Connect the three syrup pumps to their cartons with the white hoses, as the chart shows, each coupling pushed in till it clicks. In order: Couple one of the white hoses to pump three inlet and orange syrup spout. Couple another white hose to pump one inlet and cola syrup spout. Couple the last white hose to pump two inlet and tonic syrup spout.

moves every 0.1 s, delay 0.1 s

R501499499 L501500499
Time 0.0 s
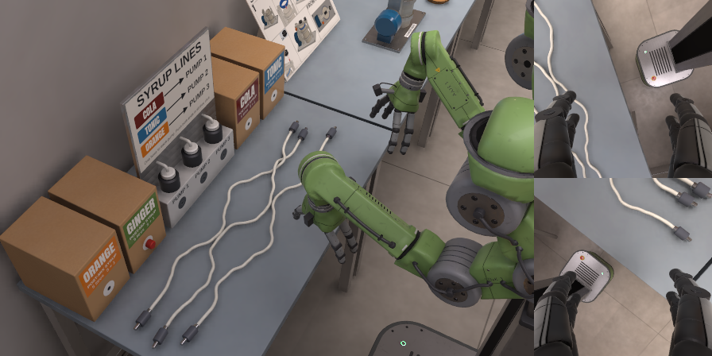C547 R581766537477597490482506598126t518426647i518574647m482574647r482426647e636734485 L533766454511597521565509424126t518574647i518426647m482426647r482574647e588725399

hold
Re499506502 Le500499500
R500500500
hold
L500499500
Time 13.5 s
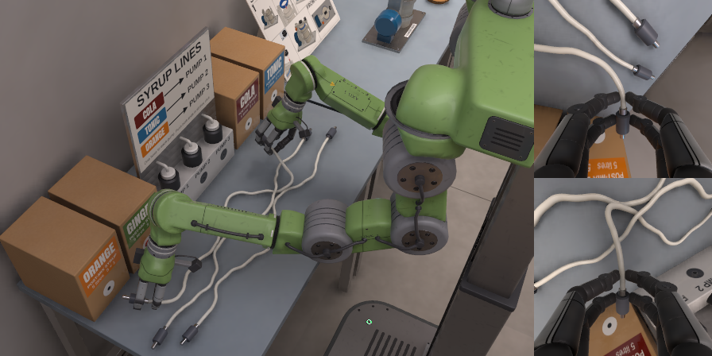C547 R500781537465594493431470434002t519491647i518509647m482514646r482483646e591741513 L434781420473593476493474404004t519509647i518489647m482485646r482516646e528725424

R475507482499477494500 L488507505491522489500
R477508484499479495500 L489508505493520489500
R481509486498483495500 L491509505495516490500
R484509490498488496500 L492508504497512492500
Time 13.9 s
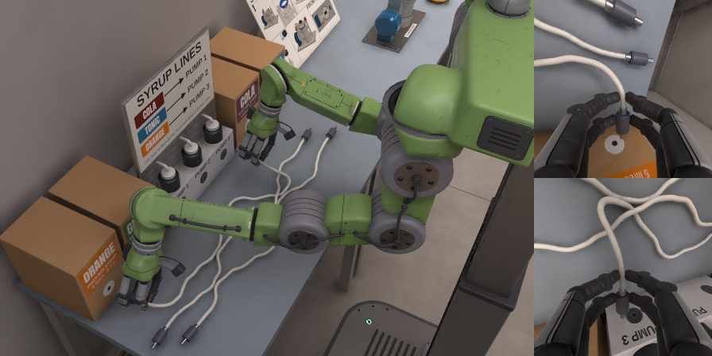C547 R490785530477596483451474417002t519491647i518509647m482514646r482483646e577737516 L429785422481594473463468413004t519509647i518489647m482485646r482516646e517721426

R491506494499494497500 L496505503498507496500
L499501501
hold
R503498500500500501500
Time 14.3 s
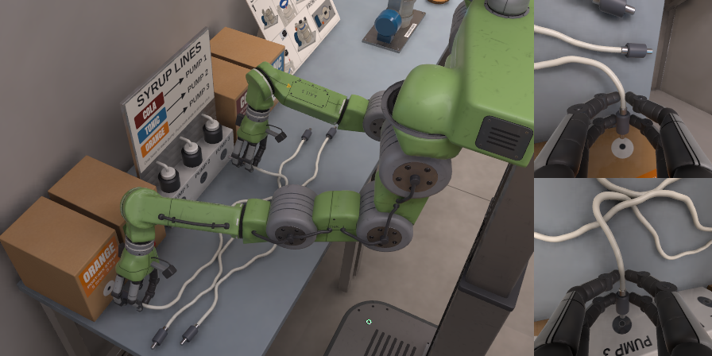C547 R487787528481596481455474415002t519491647i518509647m482514646r482483646e573735517 L427787422483595472456468416004t519509647i518489647m482485646r482516646e515719427

hold
hold
hold
hold
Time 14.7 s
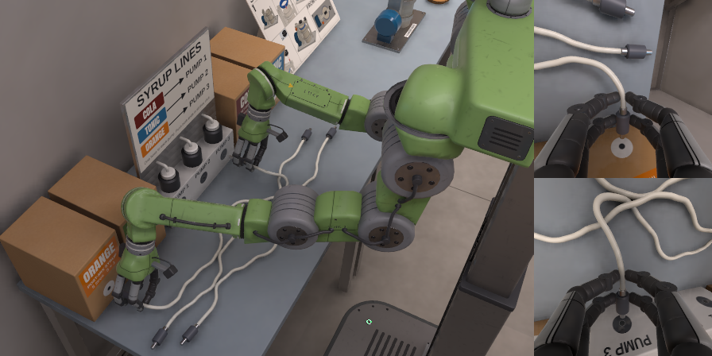C547 R488786528480596481455474415002t519491647i518509647m482514646r482483646e573735517 L428786422483595472456468416004t519509647i518489647m482485646r482516646e515720427

L502499500
hold
hold
hold
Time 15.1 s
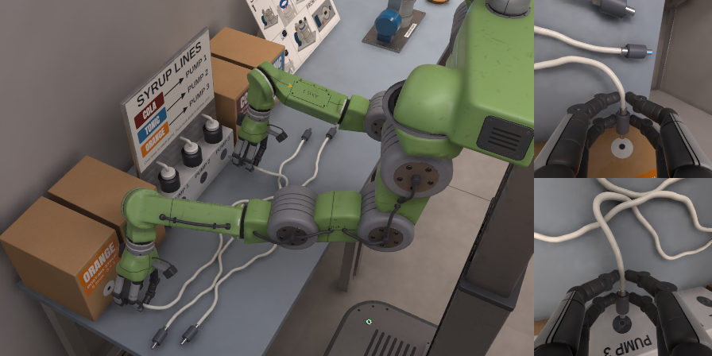C547 R488786528480596481455474415002t519491647i518509647m482514646r482483646e573735517 L428786422483595472456468416004t519509647i518489647m482485646r482516646e515720427

hold
hold
R499500502 L498498502
R497500504 L496498504
R496499504 L494498505
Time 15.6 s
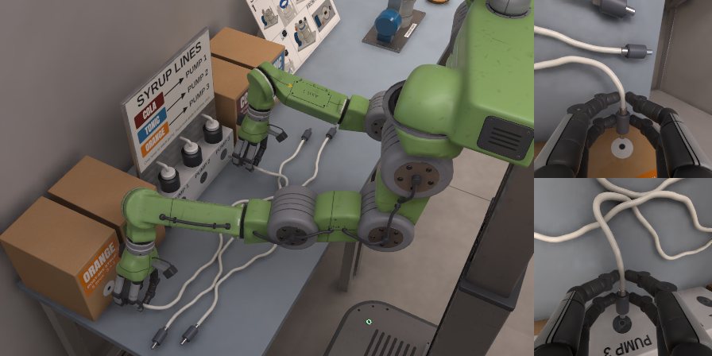C547 R487787528480596481455474415002t519491647i518509647m482514646r482483646e573735518 L427786423483595472456468416004t519509647i518489647m482485646r482516646e514719427

R496499504500499500500 L495498504
R496499503 L495498503
R497499503 L496498503
R497498503 L496499503
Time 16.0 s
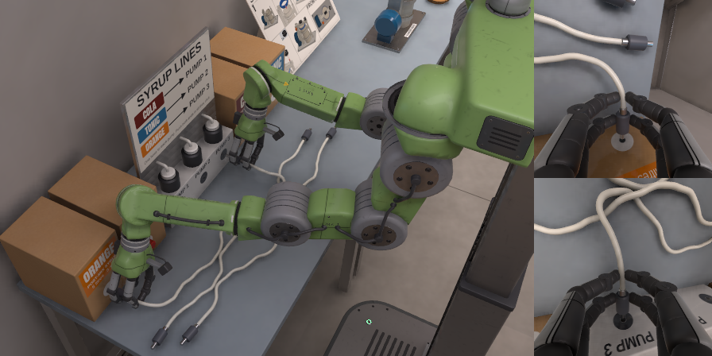C547 R485787530481596481456474414002t519491647i518509647m482514646r482483646e570734519 L424786424483595472456468416004t519509647i518489647m482485646r482516646e511718428

R496499503 L496498503
R495499503 L495499504
R494499504 L494499505
R492499506 L492498505
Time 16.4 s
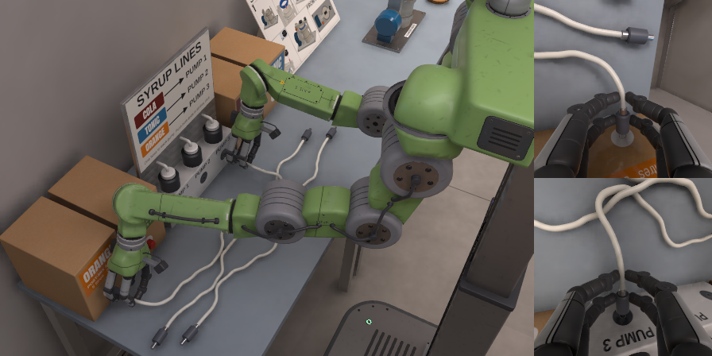C547 R483787531481596481456474414002t519491647i518509647m482514646r482483646e568733519 L422786425483595472456468416004t519509647i518489647m482485646r482516646e508717429

R490498507 L490497506
R489499507 L489498507
R488498508 L488498508
R488498509 L488498508
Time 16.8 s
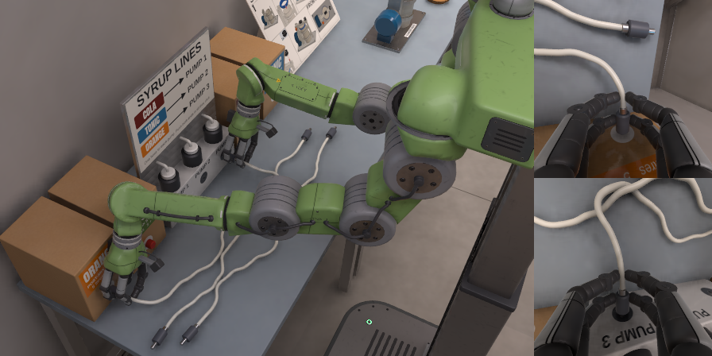C547 R481787532482596480455474414002t519491647i518509647m482514646r482483646e565731521 L420786426484595472456468416004t519509647i518489647m482485646r482516646e504715430

R487499509 L487498508
L490498506
Rr500542473 L490498506
hold
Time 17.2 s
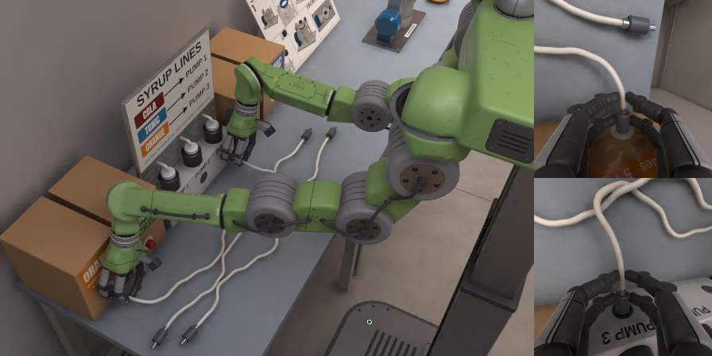C547 R480786532482596480455474414002t519491647i518509647m482514646r482484646e563730521 L419786427484595472456468416004t519509647i518489647m482485646r482516646e503714431

hold
R493499505 L493498505
R496499504 L496498503
R498500503 L498498502
